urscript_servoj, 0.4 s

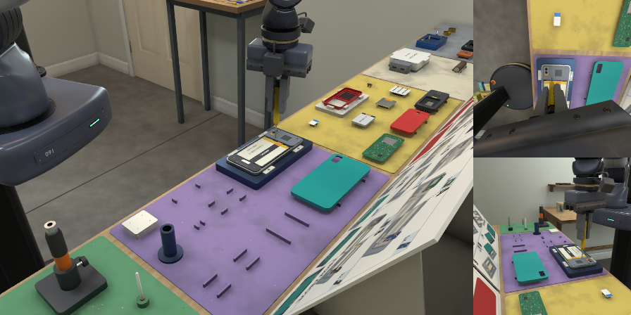R joints -27 48 78 0 54 117, 508 230 99, 0 0 -100, 100 0 0, 11. Torso joints 545. Base. Camera 713 -456 449, -33 77 -55, 92 38 -1
servoj([-0.4727, 0.8339, 1.3664, 0.0030, 0.9417, 2.0408])
rq_move(229)
set_torso([0.545])
set_base([0.000, 0.000, 0.0000])

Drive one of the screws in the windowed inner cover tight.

servoj([-0.4794, 0.8335, 1.3699, -0.0040, 0.9382, 2.8638])
rq_move(255)
